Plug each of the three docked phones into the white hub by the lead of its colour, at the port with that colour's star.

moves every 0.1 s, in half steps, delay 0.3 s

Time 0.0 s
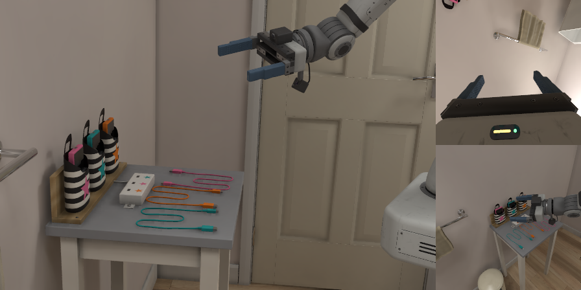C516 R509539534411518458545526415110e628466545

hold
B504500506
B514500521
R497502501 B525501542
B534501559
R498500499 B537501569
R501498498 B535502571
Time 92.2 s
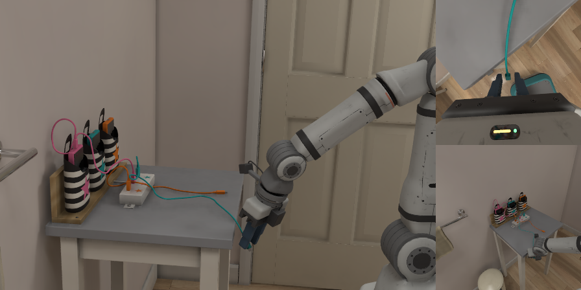C516 R523648560470593520564504577027e619544552

hold
hold
hold
hold
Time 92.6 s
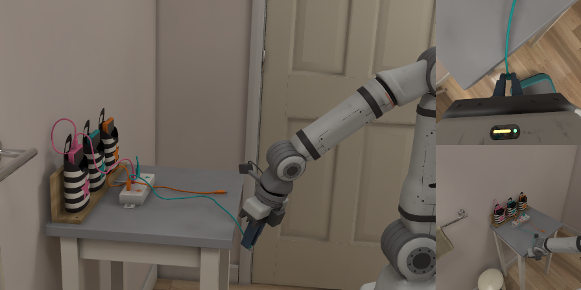C516 R523648560470593520564504577012e619544552

R500486500500498500500
R500472500
R499450502501498503500
R495434504502496504500
R489418509504494505500
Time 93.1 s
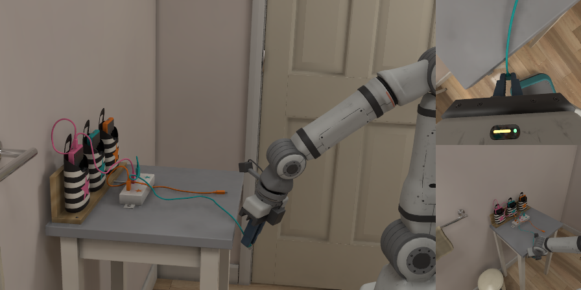C516 R523646560470593519563504578011e619544552

R477412516504494508500
R459414525505490511500
R440418532507488514500
R428428539507486514500
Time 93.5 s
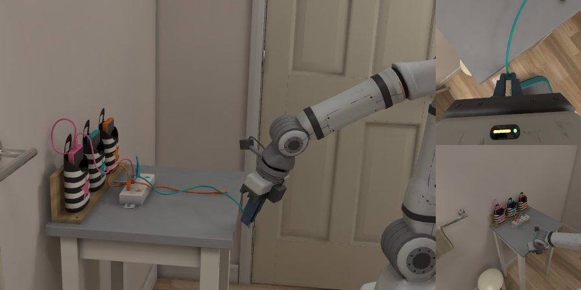C516 R522633561467592520561505579011e627545553

R424436541507486514500
R419444545507486514500
R416450547509488516500
R414454549508488517500
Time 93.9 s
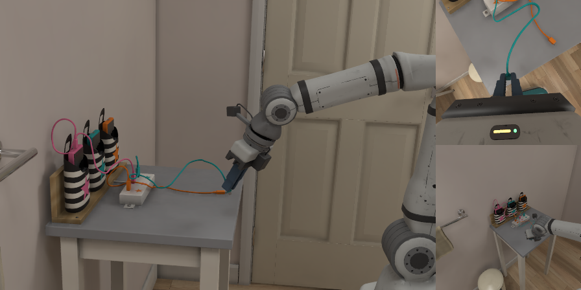C516 R508614568456588520552506585011e626544552

R414454549508486517500
R414452549507486514500
R414454549507486514500
R413462550507488514500
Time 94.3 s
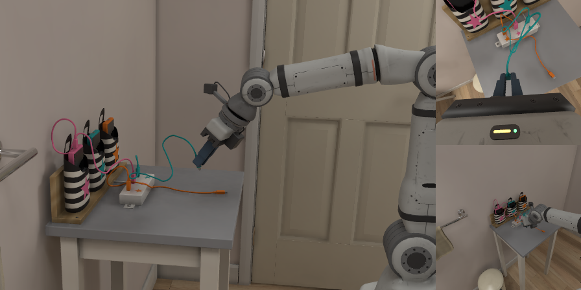C516 R491604578445581520543507590011e615544552

R413468550508488517500
R411470551506486516500
R412470552507486514500
R409472553507488514500
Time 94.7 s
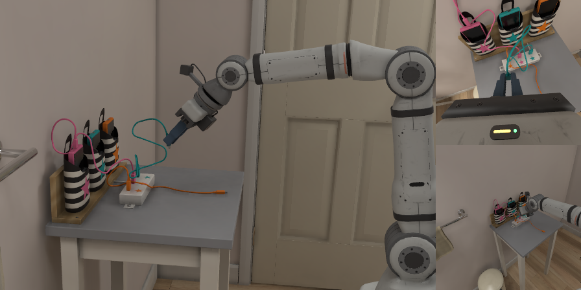C516 R472595589435574518533506594011e602545555

R411474551508488517500
R411474551508486517500
R408476547507486514500
R408488537507488514500
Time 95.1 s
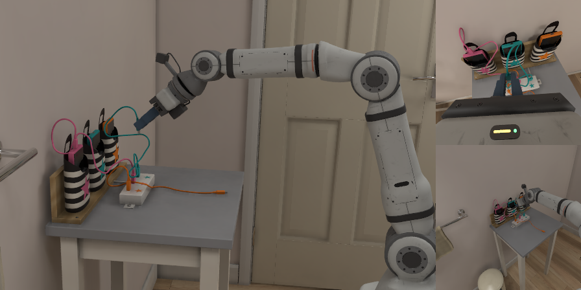C516 R453588600426566515523504597011e586548561

R415500523506490513500
R436510510505492511500
R456514504503494507500
R479514503502496504500
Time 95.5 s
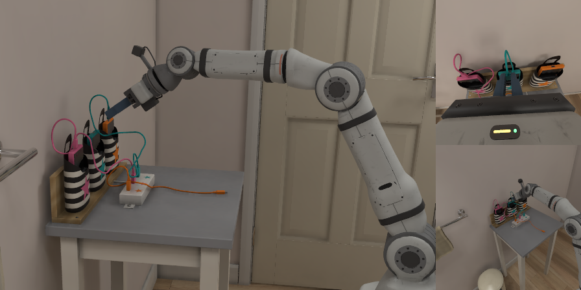C516 R434585609419558511514501599011e570556569

R493512500
hold
R501502498
hold
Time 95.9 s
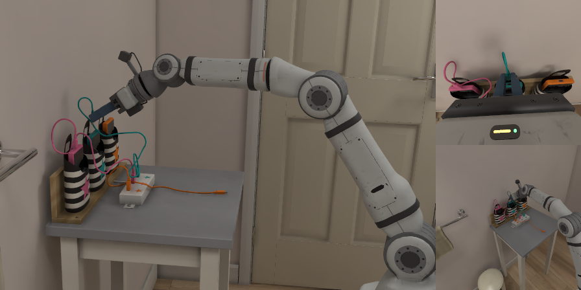C516 R426588610416554509510499600011e561562572

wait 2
R500506500499502497500
R500512500500502493500
R500516500500502493500
R502516501499500494500
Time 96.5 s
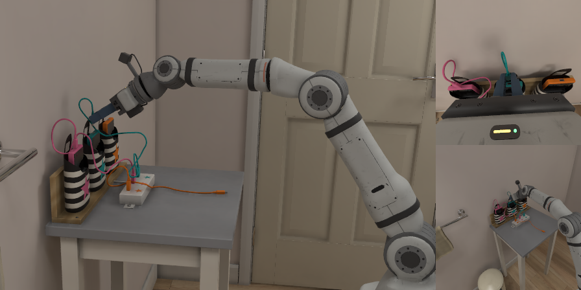C516 R426588610416554509510499600011e562561572

R502516501499500497500
R500516500
R500516500
R500518500
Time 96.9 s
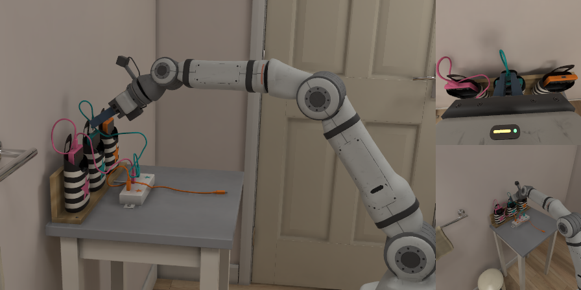C516 R426591610419557509511499599011e560562572

R500528500
R500536500
R497534501
R497530501
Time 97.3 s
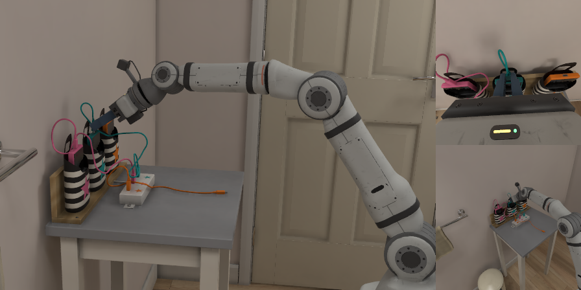C516 R426594610418556510511499599011e561562572

R497530501
hold
R497526501
R497514501
R497502501498500492513
R497500501
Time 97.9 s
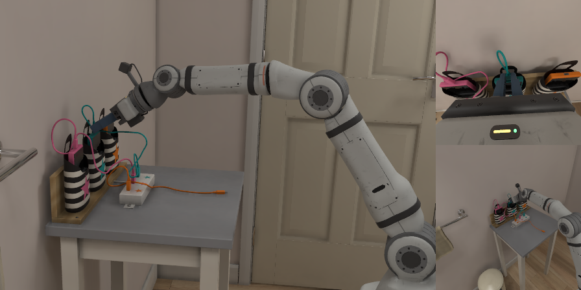C516 R426594610417555510511499599011e561561572

hold
hold
hold
hold
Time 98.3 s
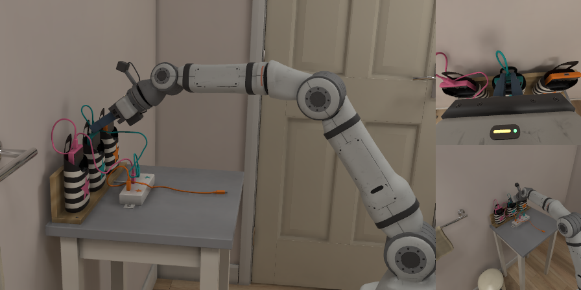C516 R426594610419558510511499599012e560562572

hold
hold
R513490499499500497500
R527478496500498493500
R545468494500498486500
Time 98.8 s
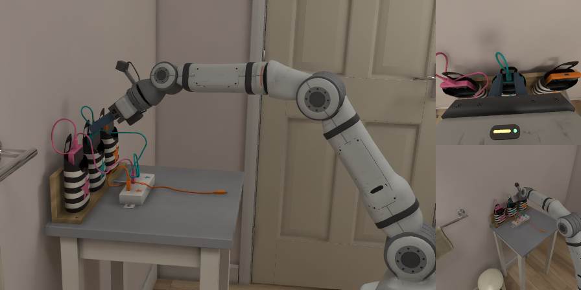C516 R426594610419558510511499599024e560562572

R557470495499498476500
R567478494500498468500
R568488495500496464500
R570502496500496461500
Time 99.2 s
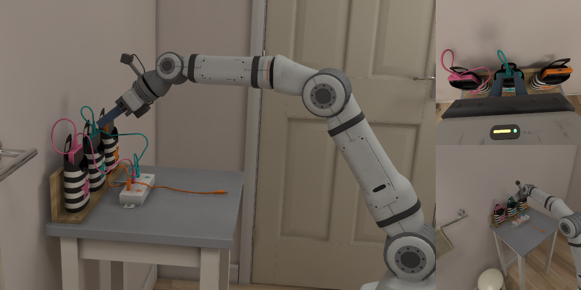C516 R433590609424564509510498599024e563560571

R565516500500496461503
R562526501500496461500
R561530502498496463500
R563532503498496463500
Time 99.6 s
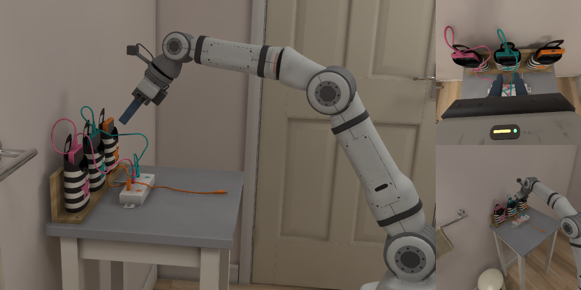C516 R447589608443582507507496600024e566559571

R562532505501496462500
R560532504501496462500
R561534502500496461500
R561532502498496463500
